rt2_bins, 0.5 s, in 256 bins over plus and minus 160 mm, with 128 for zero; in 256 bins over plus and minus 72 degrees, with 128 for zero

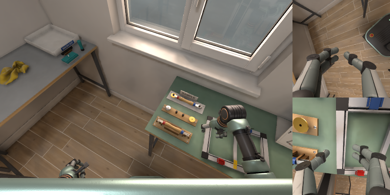R 389 -356 59, 1 -1 -100, -29 -96 1, 57, tips 0 -38 145, 12 35 147, -12 36 147. L 204 297 101, 40 12 -91, -70 -61 -38, 12, tips 0 15 146, 12 -14 146, -12 -14 146. Base. Head 0 56. Camera 122 0 801, 56 0 -83, 0 -100 0

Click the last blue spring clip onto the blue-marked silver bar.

0 129 128 119 129 130 123 146 128 132 129 128 129 128 128 129 128 128 128 128 128 128 128 230 128 128 128 128 128 128 128 128 128 128 128 128 128 128
